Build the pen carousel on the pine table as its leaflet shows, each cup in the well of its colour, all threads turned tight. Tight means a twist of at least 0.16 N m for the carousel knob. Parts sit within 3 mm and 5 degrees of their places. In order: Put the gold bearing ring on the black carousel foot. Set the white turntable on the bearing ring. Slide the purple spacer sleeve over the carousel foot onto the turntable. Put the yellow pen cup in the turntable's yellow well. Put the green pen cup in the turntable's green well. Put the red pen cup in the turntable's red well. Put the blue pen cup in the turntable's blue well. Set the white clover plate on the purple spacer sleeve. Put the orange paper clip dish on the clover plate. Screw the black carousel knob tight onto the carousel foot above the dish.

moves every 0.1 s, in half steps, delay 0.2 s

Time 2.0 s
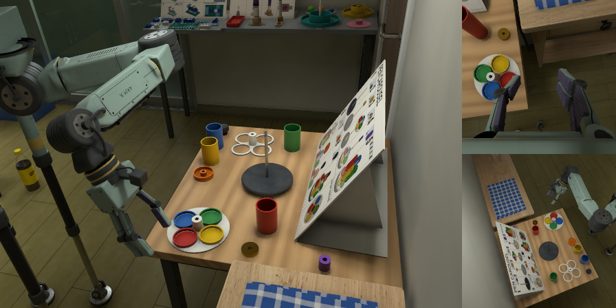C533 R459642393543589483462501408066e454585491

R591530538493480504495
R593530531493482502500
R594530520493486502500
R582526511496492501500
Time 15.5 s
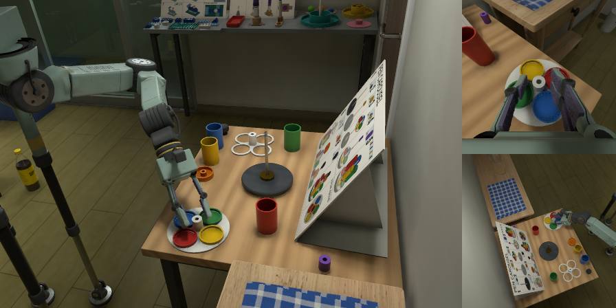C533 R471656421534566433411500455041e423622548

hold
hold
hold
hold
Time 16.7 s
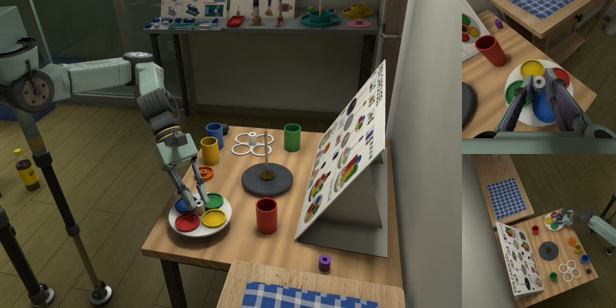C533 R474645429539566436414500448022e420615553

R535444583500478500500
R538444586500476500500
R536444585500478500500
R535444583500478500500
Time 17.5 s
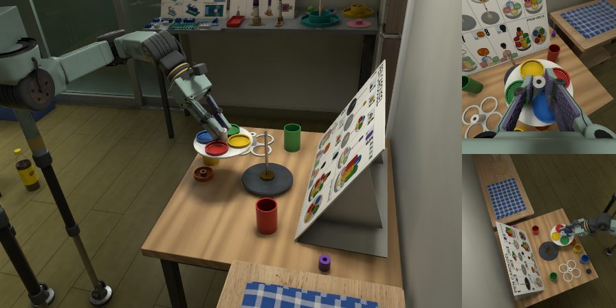C533 R489620466557566452435501424022e401601565

R515476533501490498500
R510486522500494500500
R506492514500496500500
R504494509
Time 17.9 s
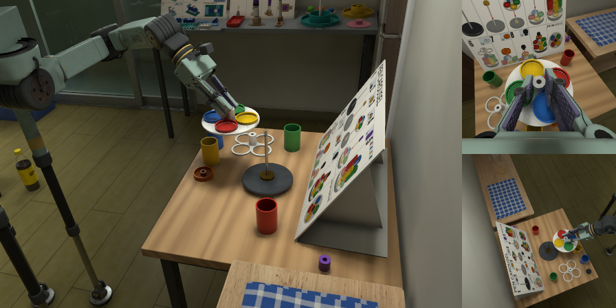C533 R493614474561566456442500419022e399598567

hold
hold
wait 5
R518500487
R539500472
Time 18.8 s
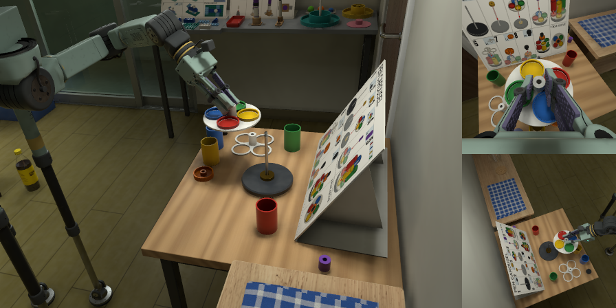C533 R493613475562566457442501418022e398598567

R560502459
R572502452500498500500
R569502453
R555504461
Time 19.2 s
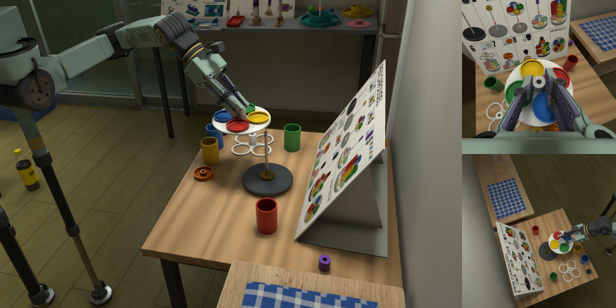C533 R503614468561566457442500418022e412596560

R534508476
R513514491
R502516499
R500520500
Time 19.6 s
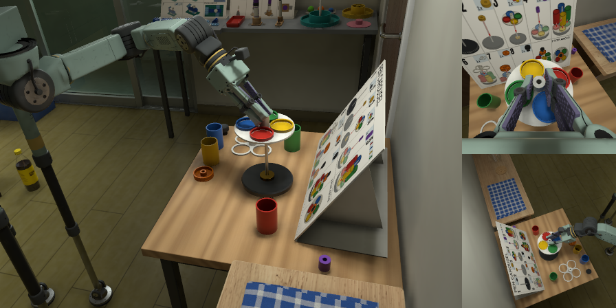C533 R513615461561567458443500418022e419596555

R500530500
R500542500
R499554502
R499566502
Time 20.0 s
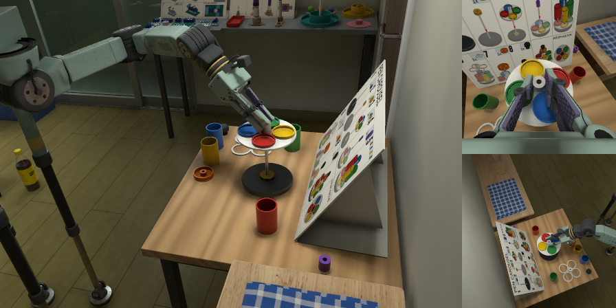C533 R514623461562566458443500418022e419599555

R500570500
R500568500
R500564500
R500558500
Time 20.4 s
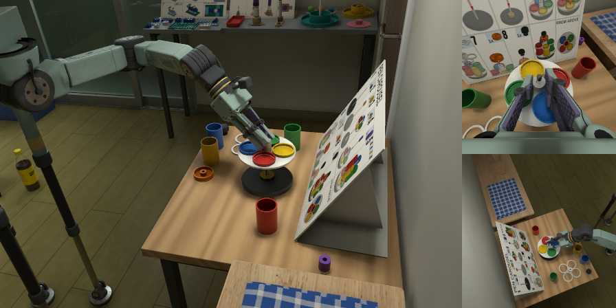C533 R514636461562566457443500418022e418608556

R500546500
R498530499
R498518499
R500510500
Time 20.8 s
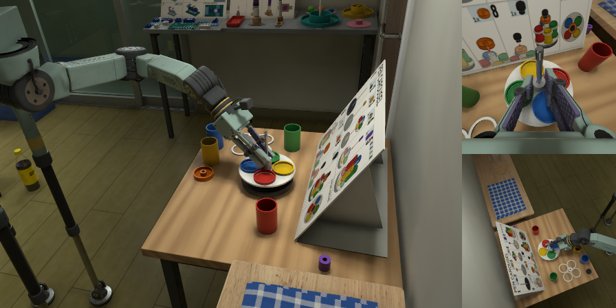C533 R514647461562566457443500418022e416615555

R500504500
hold
hold
R500502500499500502516
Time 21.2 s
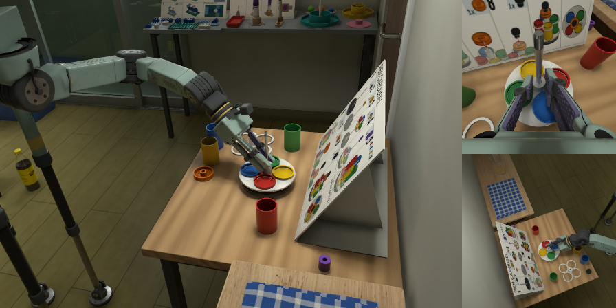C533 R514649461562566457443500418022e416616555

hold
hold
hold
hold
hold
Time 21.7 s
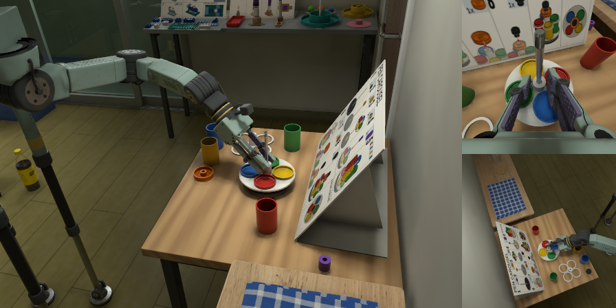C533 R513650461561566457443500418038e416616555

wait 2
R500478500e501480504
R500454500
R500428500
R500410500
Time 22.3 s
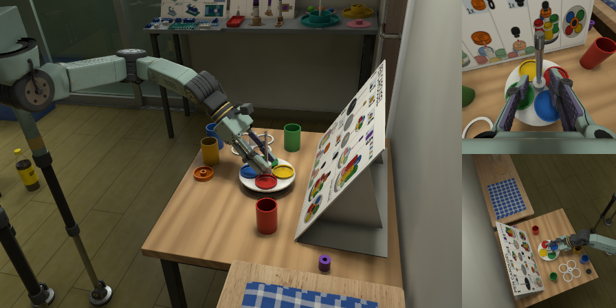C533 R514645461561566457443500418038e417612555

R500400500
R501402496
R505424476501498498500
R511450453499494498500
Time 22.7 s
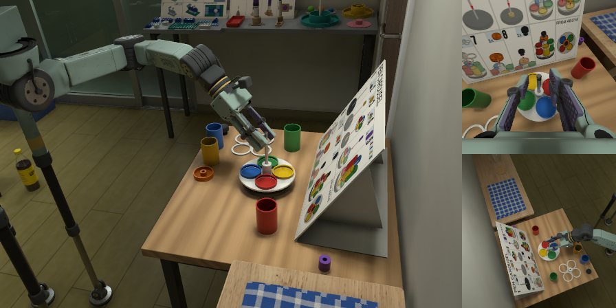C533 R513624461561566457443500418038e419600555

R516490428499492498500
R519524412499490498500
R519538404499490498500
R519538405499488496497
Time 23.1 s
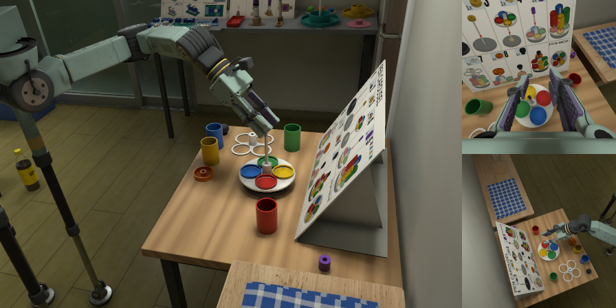C533 R516619449564566460447500415038e430596546

R519538405499488496500
R519540404497490497500
R522540402497488497500
R519540404499488496500e547514407
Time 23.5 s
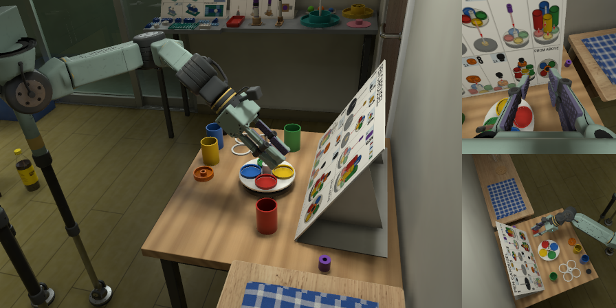C533 R520627428568564465454500411035e443599529

R519538404499490496500
R519538405499490496500
R517540409499488498500
R519540418499490498500
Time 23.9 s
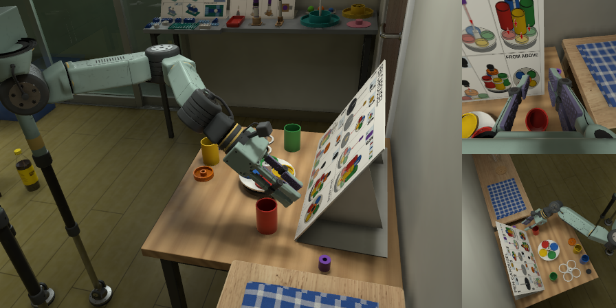C533 R525637404573562471462500407035e452603507

R519542441499494498500
R520542466
R516534488
R512526495501500498500
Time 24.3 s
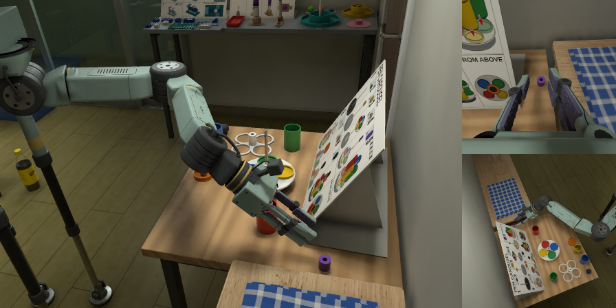C533 R529644391575561474467500405035e455608492

R507518498
R504510499
R502504501
hold
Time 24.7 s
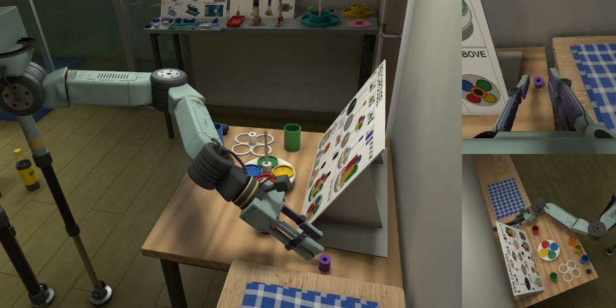C533 R531649389575560474468500405035e455610490

hold
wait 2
R509514498
R518528495
R519534493
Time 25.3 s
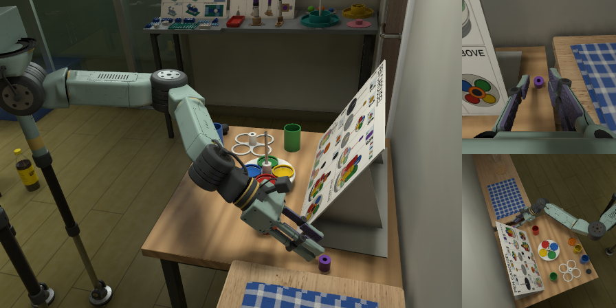C533 R531650389576560474467500405035e455611490

R514532494
R509524498
R504518501
R500512500
